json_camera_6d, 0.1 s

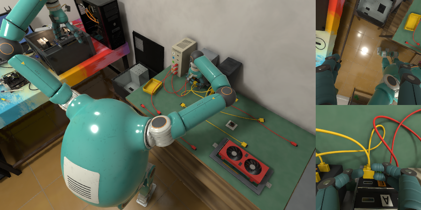R 241 -139 1183, 12 52 84, -78 -48 40, 16, tips 0 -18 129, 12 13 129, -12 17 131. L -461 -350 936, 4 62 79, 91 30 -28, 126, tips 0 75 145, 12 -74 147, -12 -74 147. Base. Camera 1722, -4 -62 -79
{"right": {"position": [0.241, -0.139, 1.183], "rotation": [-0.612, 0.708, -0.352, -0.781, -0.475, 0.405], "gripper": 0.016, "thumb": [0.000, -0.018, 0.129], "index": [0.012, 0.013, 0.129], "middle": [-0.012, 0.017, 0.131]}, "left": {"position": [-0.461, -0.350, 0.936], "rotation": [0.410, -0.730, 0.547, 0.911, 0.299, -0.284], "gripper": 0.126, "thumb": [0.000, 0.075, 0.145], "index": [0.012, -0.074, 0.147], "middle": [-0.012, -0.074, 0.147]}, "base": [0.000, 0.000, 0.000]}

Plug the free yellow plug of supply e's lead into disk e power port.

{"right": {"position": [0.246, -0.143, 1.186], "rotation": [-0.612, 0.707, -0.355, -0.781, -0.471, 0.410], "gripper": 0.000, "thumb": [0.000, -0.010, 0.125], "index": [0.012, 0.011, 0.129], "middle": [-0.012, 0.006, 0.126]}, "left": {"position": [-0.461, -0.350, 0.936], "rotation": [0.410, -0.729, 0.548, 0.911, 0.299, -0.284], "gripper": 0.126, "thumb": [0.000, 0.075, 0.145], "index": [0.012, -0.074, 0.147], "middle": [-0.012, -0.074, 0.147]}, "base": [0.000, 0.000, 0.000]}
